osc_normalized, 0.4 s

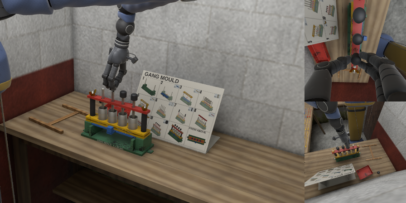R 636 -214 271, -5 17 -98, -99 -12 3, 18, tips 0 -21 176, 15 19 178, -15 19 178. Base. Camera -565 -1238 860, 76 52 -39, 58 -81 6

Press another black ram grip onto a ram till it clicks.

[0.000, -0.005, -0.092, 0.000, 0.000, 0.000, 0.97, 0.000, 0.000, 0.000, 0.000, 0.000, 0.000, 0.000, 0.000, 0.000, 0.000, 0.000, 0.000]
